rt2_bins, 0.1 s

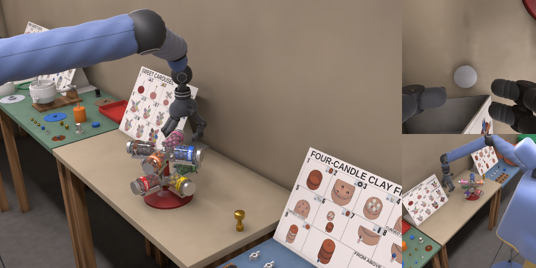R 896 -108 93, -1 0 -100, -99 12 1, 49, tips 0 -37 159, 15 35 161, -15 35 160. Base. Camera -5 -1582 899, 50 76 -41, 82 -57 -5

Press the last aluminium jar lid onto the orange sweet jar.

0 128 128 127 128 128 128 172 128 128 128 128 128 128 128 128 128 128 128 128
